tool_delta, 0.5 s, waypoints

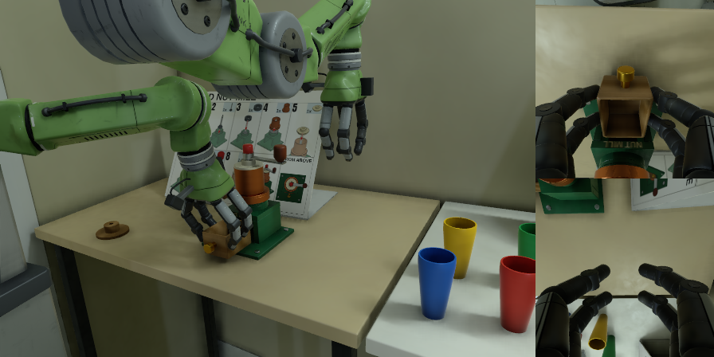R 135 189 760, -1 100 0, 53 0 85, 32, tips 18 -24 147, 18 24 147, -18 24 147, -18 -24 147. L -104 314 686, 14 97 22, -84 0 54, 52, tips 18 34 147, 18 -34 146, -18 -34 147, -18 34 147. Base. Camera 1160, -2 30 95, 100 6 0

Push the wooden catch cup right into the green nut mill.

R500498499500500500501t500501500i500500500m500500500r500500500 L484500505500500500485t500486497i500520495m500521495r500479495 B500500500
